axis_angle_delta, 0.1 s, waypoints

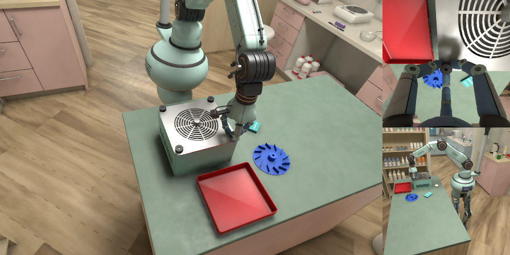R -74 -625 1006, 0 0 -100, 50 87 0, 22, tips 0 -19 146, 16 10 146, -16 9 146. Base. Camera -414 -1019 1560, 29 61 -74, 93 -35 7

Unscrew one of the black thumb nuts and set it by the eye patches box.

position: 0.0 0.0 0.0; rotation: 0.00 0.00 -1.00 42.4; gripper: 3.0; thumb: 0.0 -0.4 0.0; index: 0.4 0.2 0.0; middle: -0.4 0.3 0.0
base: 0.0 0.0 0.0
